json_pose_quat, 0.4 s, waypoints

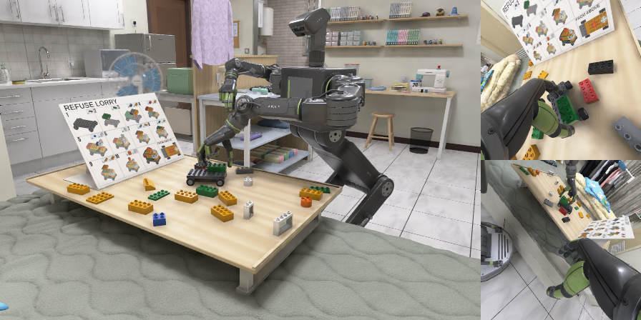R 231 -357 282, 0 0 -100, 64 77 0, 76, tips 15 1 124, 24 93 126, 7 93 125, -10 40 66, -21 39 59. L 517 112 174, 0 0 -100, -86 51 0, 71, tips 15 -3 125, 24 -90 126, 6 -90 126, -10 -41 64, -21 -39 58. Base. Camera 965 1145 529, -44 -85 -29, -89 46 0
{"right": {"position": [0.231, -0.357, 0.282], "rotation": [0.002, 0.342, 0.940, 0.000], "gripper": 0.076, "thumb": [0.015, 0.001, 0.124], "index": [0.024, 0.093, 0.126], "middle": [0.007, 0.093, 0.125], "ring": [-0.010, 0.040, 0.066], "little": [-0.021, 0.039, 0.059]}, "left": {"position": [0.517, 0.112, 0.174], "rotation": [0.000, -0.494, 0.869, -0.001], "gripper": 0.071, "thumb": [0.015, -0.003, 0.125], "index": [0.024, -0.090, 0.126], "middle": [0.006, -0.090, 0.126], "ring": [-0.010, -0.041, 0.064], "little": [-0.021, -0.039, 0.058]}, "base": [0.000, 0.000, 0.000]}

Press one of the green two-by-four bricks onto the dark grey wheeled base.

{"right": {"middle": [0.007, 0.092, 0.125]}, "left": {"position": [0.516, 0.110, 0.192], "rotation": [0.004, -0.490, 0.872, 0.002], "gripper": 0.039, "thumb": [0.015, -0.020, 0.125], "index": [0.024, -0.071, 0.126], "middle": [0.006, -0.071, 0.126], "ring": [-0.010, -0.040, 0.066], "little": [-0.021, -0.039, 0.060]}}
